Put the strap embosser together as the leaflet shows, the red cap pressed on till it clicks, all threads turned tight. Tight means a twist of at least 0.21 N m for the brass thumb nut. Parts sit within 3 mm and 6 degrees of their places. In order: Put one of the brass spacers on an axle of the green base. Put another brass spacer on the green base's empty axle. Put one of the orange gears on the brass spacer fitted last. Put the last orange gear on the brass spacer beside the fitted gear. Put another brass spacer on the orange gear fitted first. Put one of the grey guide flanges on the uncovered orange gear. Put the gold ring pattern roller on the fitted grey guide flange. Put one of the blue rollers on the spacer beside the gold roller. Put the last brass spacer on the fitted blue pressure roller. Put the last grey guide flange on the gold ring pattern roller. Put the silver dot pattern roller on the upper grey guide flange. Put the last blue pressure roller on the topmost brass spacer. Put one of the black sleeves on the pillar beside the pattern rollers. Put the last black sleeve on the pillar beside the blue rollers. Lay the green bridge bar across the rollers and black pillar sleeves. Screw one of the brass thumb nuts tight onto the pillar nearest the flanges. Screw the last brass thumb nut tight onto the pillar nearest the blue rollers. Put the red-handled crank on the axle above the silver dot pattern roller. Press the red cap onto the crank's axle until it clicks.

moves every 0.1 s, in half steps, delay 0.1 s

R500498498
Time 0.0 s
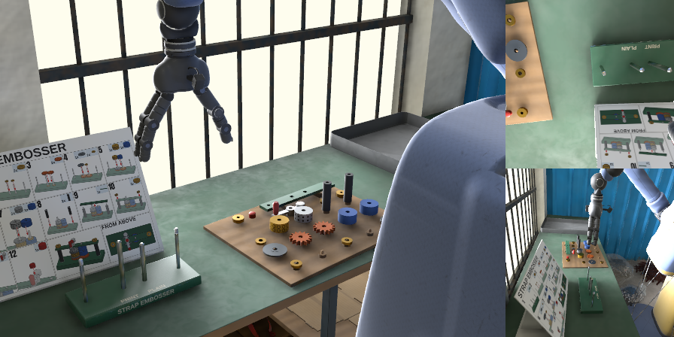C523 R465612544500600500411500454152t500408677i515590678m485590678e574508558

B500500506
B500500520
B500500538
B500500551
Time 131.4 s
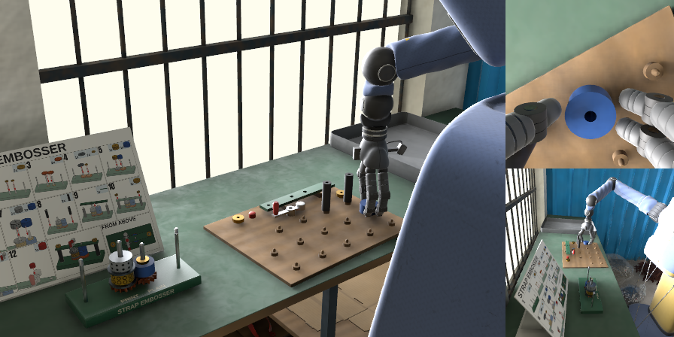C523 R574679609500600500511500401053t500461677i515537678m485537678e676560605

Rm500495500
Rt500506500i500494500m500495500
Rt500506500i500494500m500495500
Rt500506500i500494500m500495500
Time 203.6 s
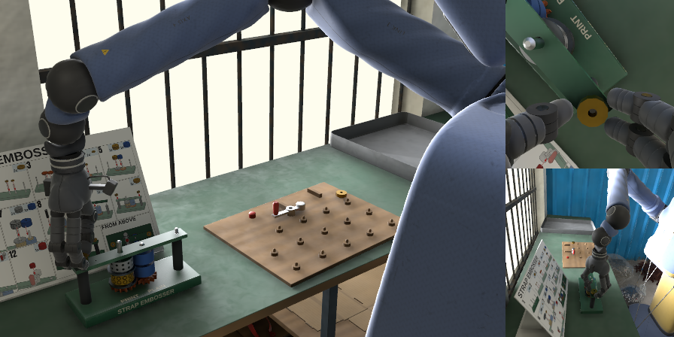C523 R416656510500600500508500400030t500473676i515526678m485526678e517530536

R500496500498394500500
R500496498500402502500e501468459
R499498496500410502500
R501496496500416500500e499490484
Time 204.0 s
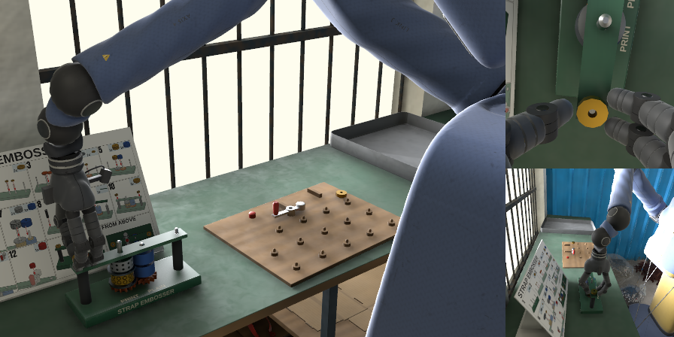C523 R415656510500600501579500439030t500473676i515526678m485526678e518522527

R502498498498416500500e498504500
R500498500498416500500e497510509
R502498498500414502500e498510511
R501496496500416502500e496504503
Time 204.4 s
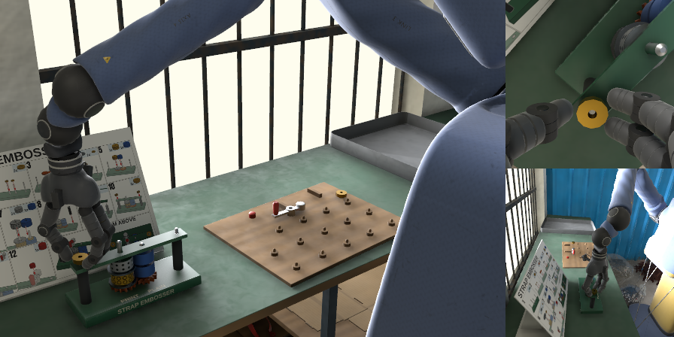C523 R415656510500600500600500497031t500473676i515526678m485526678e518522528

R503496495500414500500e496504499
R501496496500416500500e497510505
R501498496500416500500e496508501
R502498498498416500500e496506501
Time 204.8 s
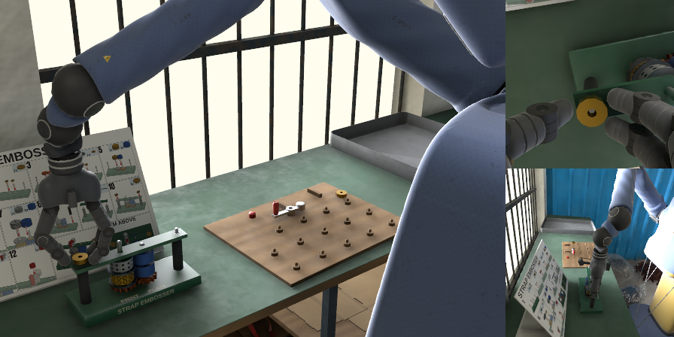C523 R415656509500600500583500556031t500473676i515526678m485526678e518522527

R504498497500414500500e497500496
R504498497500416500500e498502498
R504498497500416500500e497508505
R502498500498414500500e498506502
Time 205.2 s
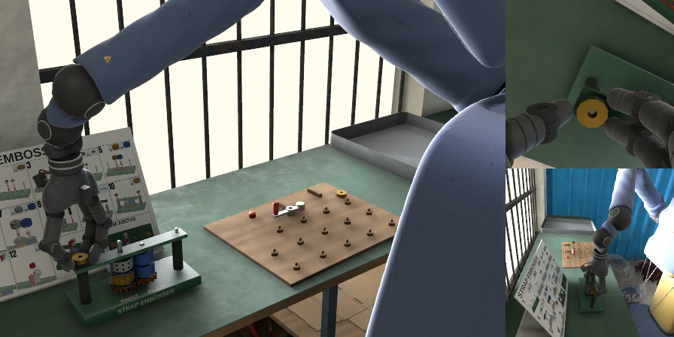C523 R415656509500600500541500591031t500473676i515526678m485526678e518522527

R502498500498414500500e498504502
R504496497500416500500e497508507
R504498497500422500500
R504498499500450500500
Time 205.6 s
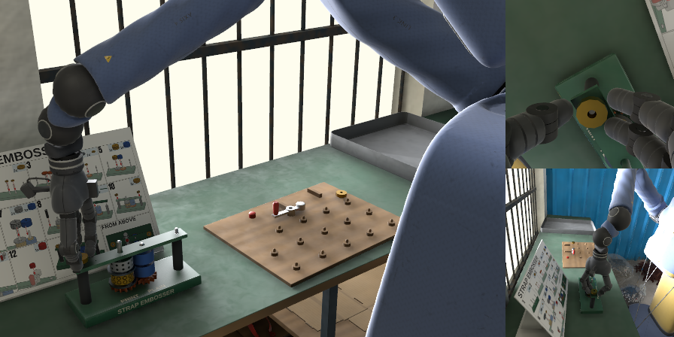C523 R416657509500600500474500597031t500473676i515526678m485526678e518522527

R502496500500480500500e498502498
hold
hold
R502498498500504502500t500504500i500497500m500496500e497510509
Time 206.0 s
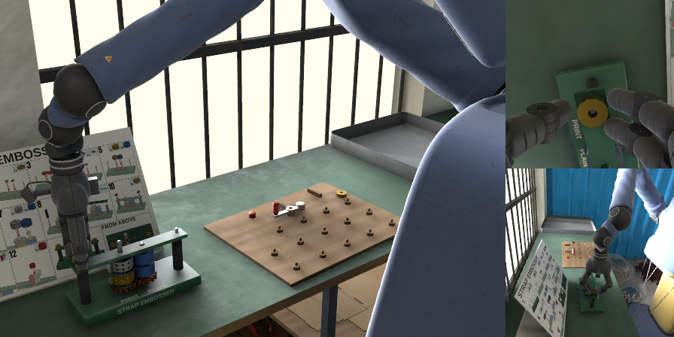C523 R416656509500600500466500594031t500473676i515526678m485526678e518521527

R502498498500506502500t500505500i500496500m500495500e496516515
R502496498500508500500i500496500e495520519
R500496500500516500500t500505500i500496500m500495500e493524519
R500498500500536500500t500505500i500496500m500495500
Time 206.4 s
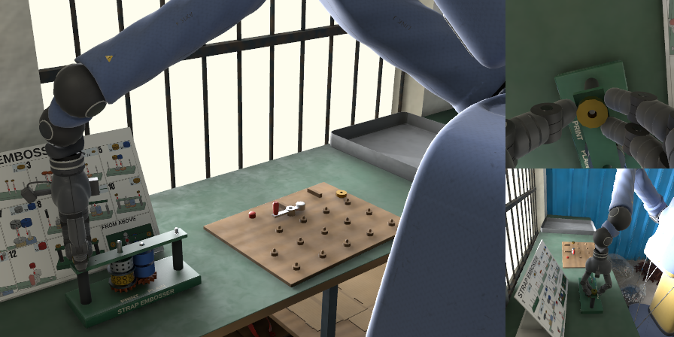C523 R416656509500600500471500596022t500477676i515522678m485521678e518524530

R500498500500558500500t500499500i500496500m500499500
R500498500502584500500t500502499i500501500m500499499
R500500498502602500500t500505498i500499499m500497499
R500498498500610500500t500509497i500497499m500495498
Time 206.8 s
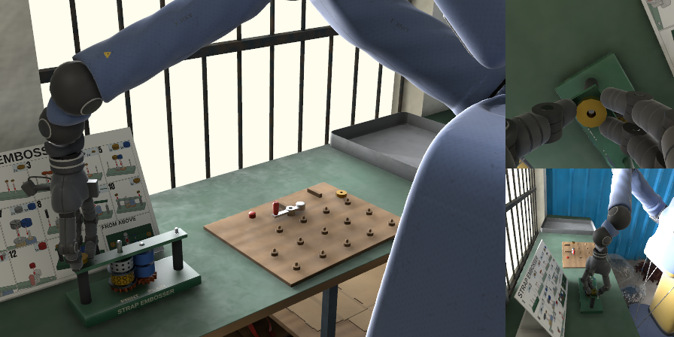C523 R415656509500600500519500598021t500477677i515520678m485520678e518530537

R500498500500612500500t500509497i500495498m500493498
R500498500502602498500
R500498500502592498500e488534512
R500498500500588500500i500496499
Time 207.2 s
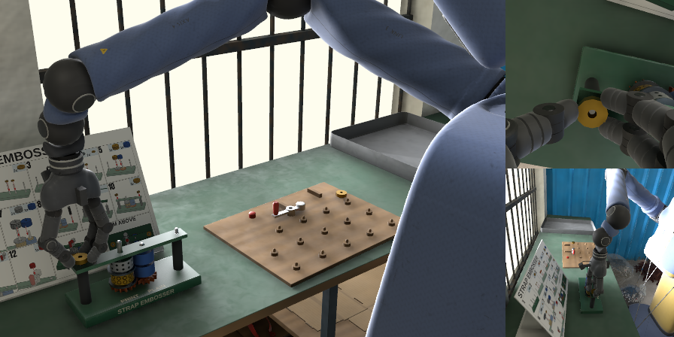C523 R415656509500600500587500550018t500479676i515519677m485520678e516539543

R502498500500594500500e493534517
R502498500502600500500
R502498500502604500500
R502498500500602500500
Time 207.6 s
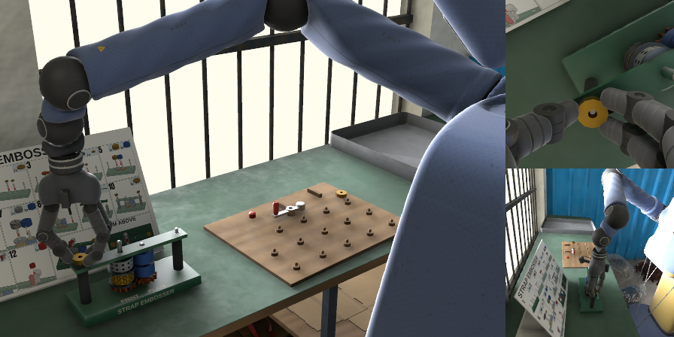C523 R415656510500600500599500489018t500479676i515519677m485520678e516546548

R502498500500602500500
R502498500500602498500
R502498500500602498500e492534510
R502498498502604500500
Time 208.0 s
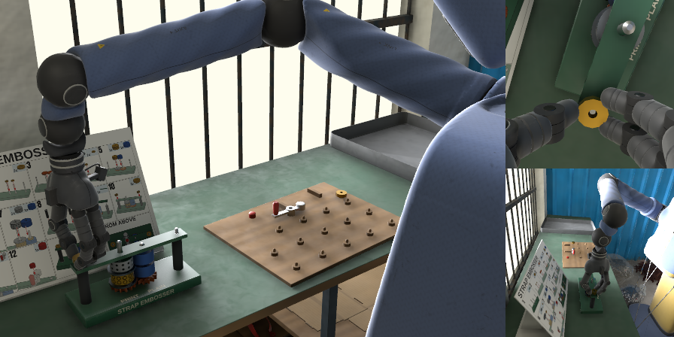C523 R415656510500600499565500424018t500479676i515519678m485520678e515554552

R502498498502602500500
R502498498500600500500
R502498498500600500500e495526505
R502498498502598500500e496510499
